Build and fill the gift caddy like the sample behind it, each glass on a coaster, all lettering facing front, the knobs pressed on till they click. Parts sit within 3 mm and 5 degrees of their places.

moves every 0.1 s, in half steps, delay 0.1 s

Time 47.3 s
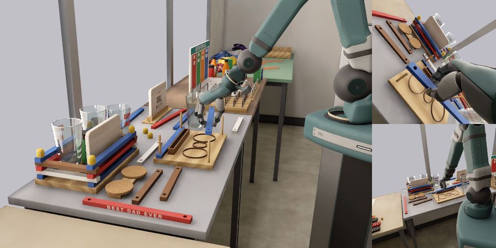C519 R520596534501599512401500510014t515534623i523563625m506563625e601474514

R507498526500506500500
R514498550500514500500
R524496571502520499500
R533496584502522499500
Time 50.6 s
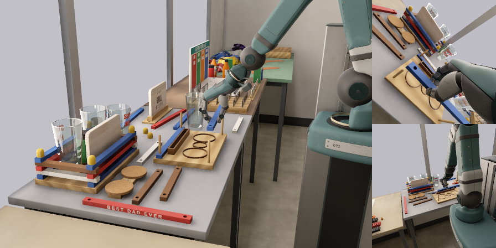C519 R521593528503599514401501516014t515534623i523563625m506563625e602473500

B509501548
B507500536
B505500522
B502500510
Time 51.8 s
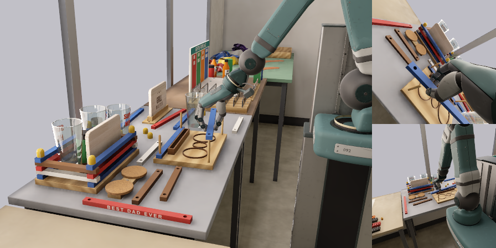C519 R520595524503599514401501516014t515534623i523563625m506563625e600473497

R515520563501518502500
R513524543501512502500
R508516523
hold
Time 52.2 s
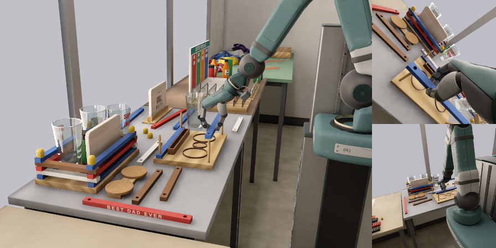C519 R523599533504599514403500525014t515534623i523563625m506563625e596475500

hold
hold
R499502503
R500504504499500498500t502525489i499486495m500486493
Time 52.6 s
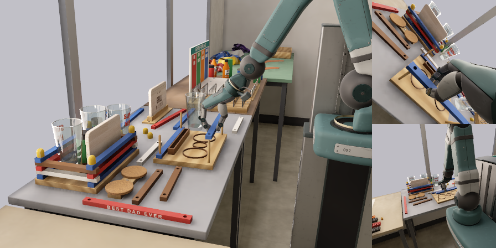C519 R523599533504599514403500525014t515534623i523563625m506563625e596475501

hold
R501504502500500500500
R500508500
R500510500
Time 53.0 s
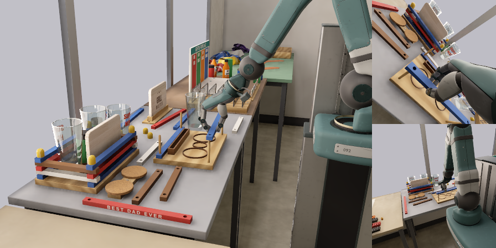C519 R523601534504599514403501525014t515534623i524563625m507563624e595475501

R500512500
R500514500
hold
hold
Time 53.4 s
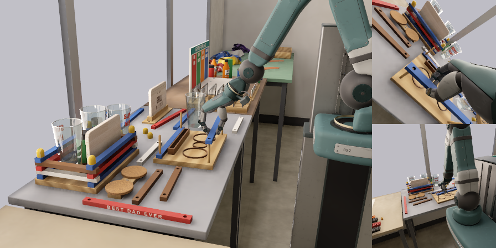C519 R523603533504599514403501525014t516534623i524563625m507563624e592476502

hold
R502502499
hold
R504502500
hold
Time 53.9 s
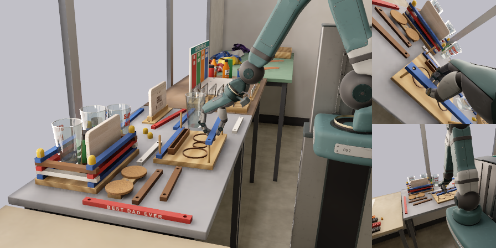C519 R523603533504599514403501525014t516534623i524563625m507563624e592476502

R502506499
R502512499
hold
hold
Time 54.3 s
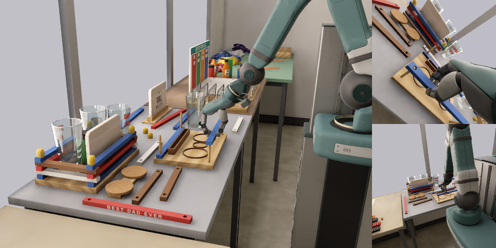C519 R523605533504599514403501525014t516534623i524563625m507563624e591476503

hold
R500518500
R500538500
R500550500t503526489
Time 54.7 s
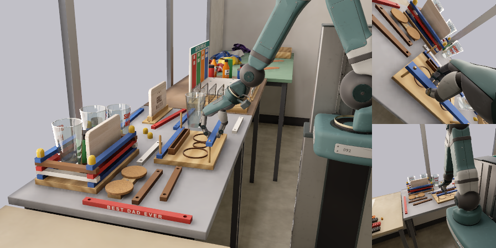C519 R523608533504599514403501525014t516534623i524563625m507563624e587478505

R502550499
R502540499
R500530500t502520493i498490497m499490496
R500518500t500507498i499496499m500496499
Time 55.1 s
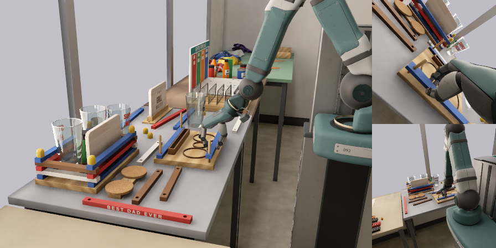C519 R523617533504599514403501525014t516534623i524563625m507563624e579483509

Rt500499500i500501500m500501500
R501502502t500497500i500503500m500503500
R501502502t500496500i500506500m500505500
Rt500492500i500508500m500507500
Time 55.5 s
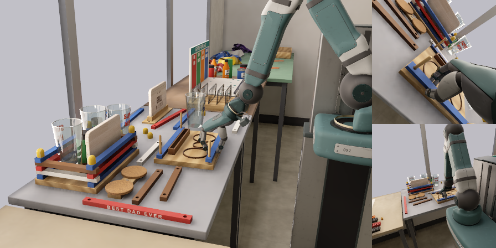C519 R523619533504599514403501525020t516530624i523564624m507566625e578484509

Ri500509501m500504500
Rt499495500i501510501
Ri501509502
Ri501509502m499500501
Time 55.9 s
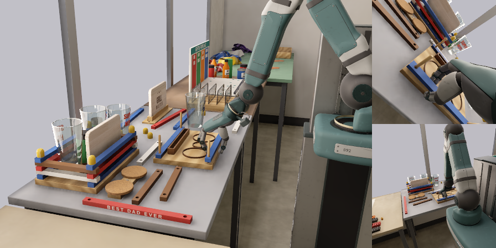C519 R524619533504599514403501525031t515524624i523569624m507570625e578483509

Rt500500501i501509502
hold
hold
Rm500498499
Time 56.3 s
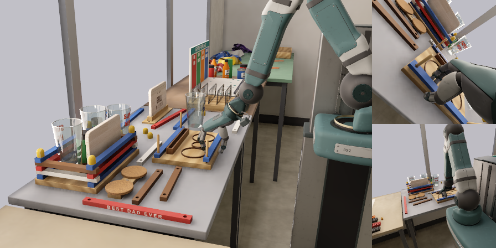C519 R523619533504599514403501525033t515524625i524571625m506571626e578483509

hold
Rm500497499
hold
Rm500496499
R501498502
R503480501
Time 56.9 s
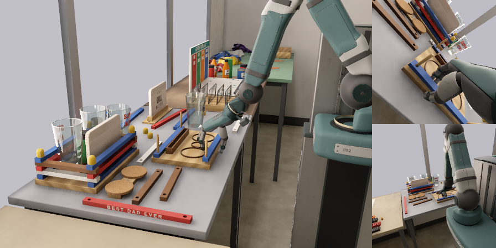C519 R523618533504599514403501525035t515524625i524575626m506571626e579483509

R503464501m500495499
R503460501i500495500
R500466500i499493499m500501500
R500482500
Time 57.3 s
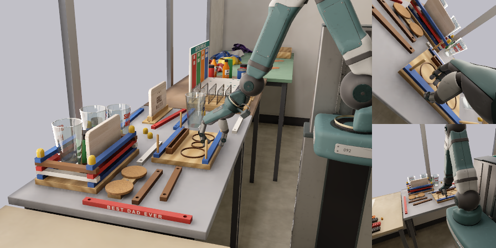C519 R523610533504599514403501525031t515524625i524572626m506568625e586479506

R500494500
Ri500499500
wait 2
Rt500495501i500506502m500496498
Rt500484501i497518502m499483485
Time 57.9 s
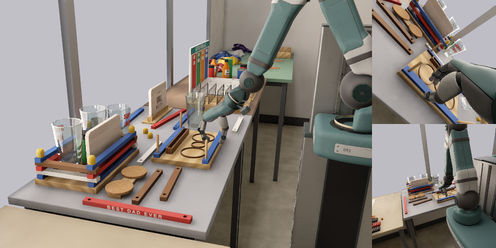C519 R524610533504599514403501525032t515523625i524571626m506569624e586479505

Rt500472500i496529500m499475467
Rt500471498i493528497m500480458
Rt500478497i494518496m501493469
Rm501499482
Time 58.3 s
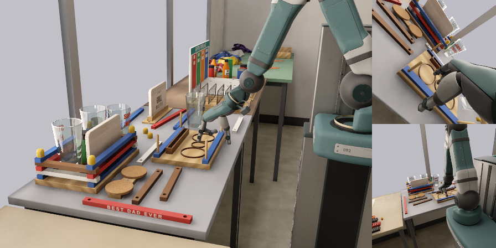C519 R524610533504599514403501525069t515490624i516604625m506544580e586479505

Rm500500492
Rm500499496
Rt500506501i499494501
R497494502507492501500t500511501i499489501
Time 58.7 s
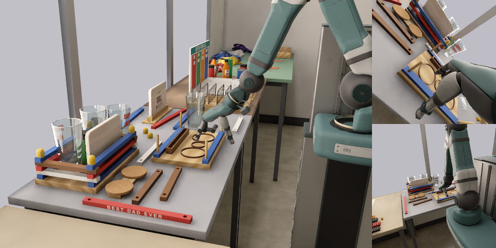C519 R523610533504599514403501525066t515491624i515601625m506544574e586479505

R490488503513484502500t500515501i500487501
R489484504517480502500t500513500i500487500
R487480505522476502500t500512500i500487500
R487480505523474501500t500513500i500487500
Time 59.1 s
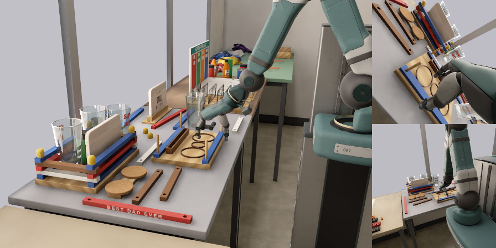C519 R521606535500596527401497510044t515506624i515587625m506543574e588478504

R487480505523476501500t500513500i500487500
R487480505524476502500t500511500i500488500
R487480505524476502500t500509500i500495500
R487480505524476502500t500507500i500495500
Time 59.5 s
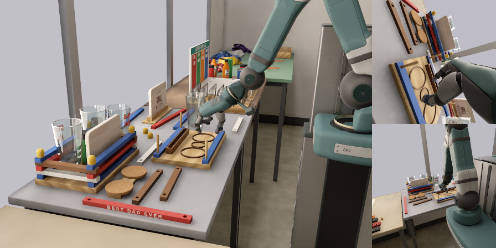C519 R517601537492589545401496489023t515521624i515573625m506543574e590477503

R487482505526478501500t500502500
R487482505526478501500t500499500i500499500
R487482505523480501500t501507498i501491498m500500498
R490486506519484501500t500501500i500499500m500501500
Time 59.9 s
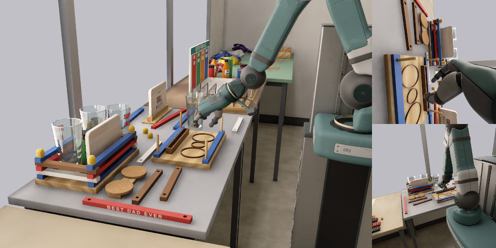C519 R514597539483579558404499473016t515525624i516567625m506543573e590477502

R493490504514490501500t501508499i501493499m500500499
R497496502507494501500t500498501i500502501m500500501
Ri499502500
R500500500i499504501
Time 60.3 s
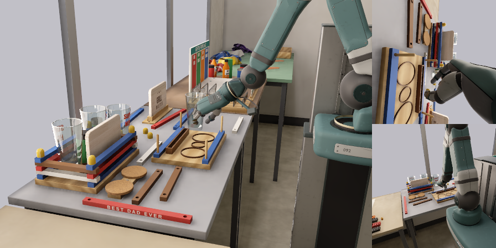C519 R513596539480576562405500469016t515525624i515568625m506543574e590477502

hold
B500500499
B498500492
B496500480
R501500502 B493500466
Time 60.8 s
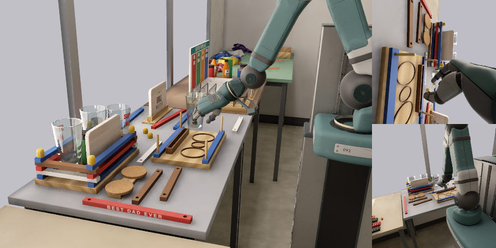C519 R515596543482576562404500472018t515524625i515570626m506543574e591476503

R501500502 B490500454
B487501443
B486501435
R501500502 B485501429
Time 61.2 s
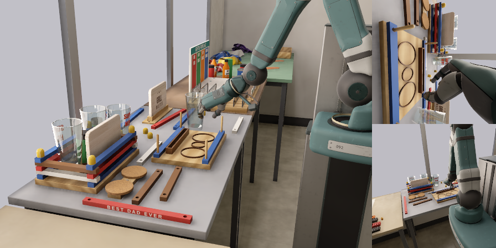C519 R525596565493576564401500488018t515524625i515570626m506543574e593476514

B484501427
B483501426
B484501428
B485501432
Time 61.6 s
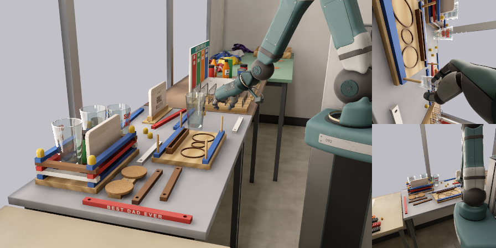C519 R544596592507576564401500511018t515524625i515570626m506543574e599477527

R500500500500500500500 B487501440
R500500500 B489501450
B491500460
B494500473
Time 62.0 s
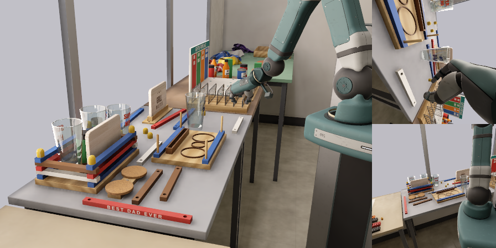C519 R561596608517576562404500526018t515524625i515570626m506543574e605477535

R499498498 B497500486
hold
R499500498
hold
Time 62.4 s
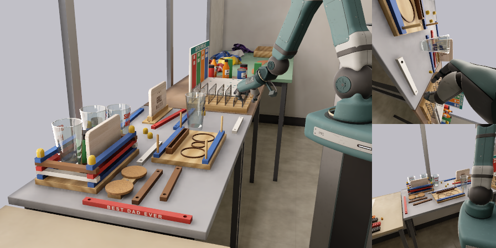C519 R563596610519576562404500529018t515524625i515570626m506543574e606476536

hold
R499504503
R492524514
R482548529
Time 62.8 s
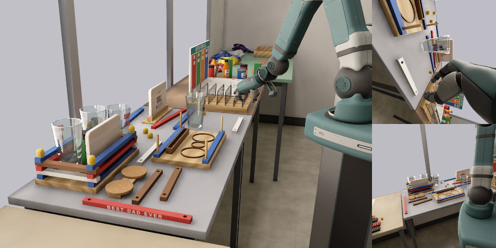C519 R563598611519576562404500528018t515524625i515570626m506543574e604478538

R475568541
R473578545501500502500
R478572535
R485556522
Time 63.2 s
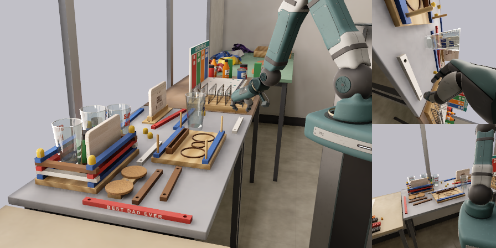C519 R557614620519576562404500529018t515524625i515570626m506543574e594489554

R491530509
hold
R499500498500500500500
hold
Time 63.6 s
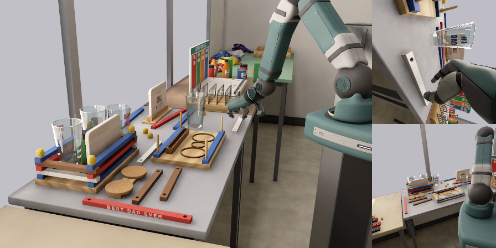C519 R556617621518576562404500529018t515524625i515570626m506543574e592492558

R500504500
R501518497
R503532496498500501500
R501536497
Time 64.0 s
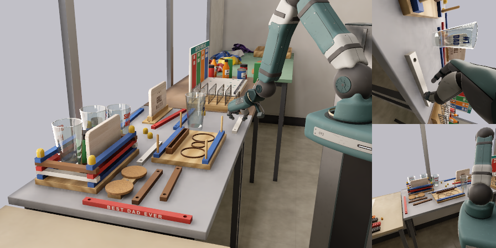C519 R557621621519576562404500529018t515524625i515570626m506543574e590495560

R500532500t500506500i500494500
R500518500500500500500
R500506500t500506500i500493500
Ri500496499
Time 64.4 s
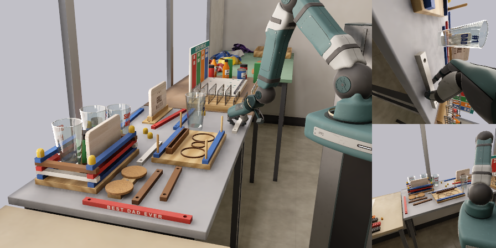C519 R557625621519577562404500529011t514529625i515565626m506543574e589498563

Rt501508498i501490498m500500499
Rt502514496i503486496m500500497
Rt502515495i502485495
Rm500500497
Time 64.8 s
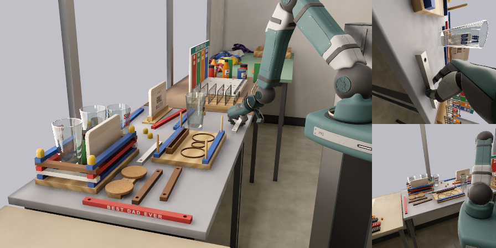C519 R557625621518577562404500529006t515532624i515562625m506544571e589498563

Rt501512497i502487496m500500497
R502498499m500500497
R501470497i502487496m500500497
R497436499t501510497i502490497m500500497
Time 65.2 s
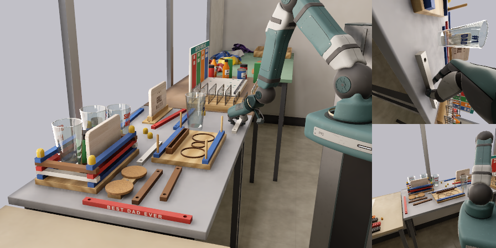C519 R557623621519577561404500529006t515532624i515561625m506544568e590496561

R494410497500498500500t501505499i501495499m500500497
R488396495t500503499i500497499
R475394491500494500500
R463398486500492500500i500496499m500500501
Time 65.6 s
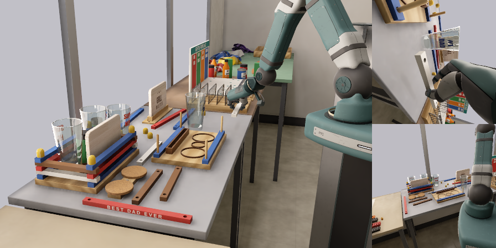C519 R553602620517577562404500527007t515531624i515562625m506544566e598483546

R447410479500488500500m500500502
R433422471500484500500
R419440463500482500500
R411458456500480500500
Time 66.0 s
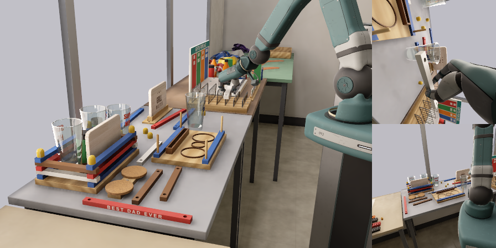C519 R537583613509577564401500514007t515531624i515562626m507544567e602477534

R406476447500478500500t501505499i501494498
R407488440500478500500t501506499i501493498m500500499
R408496434498478501500t501507499i501492498m500501498
R408500430498478501500t501510497i502491497m500500497
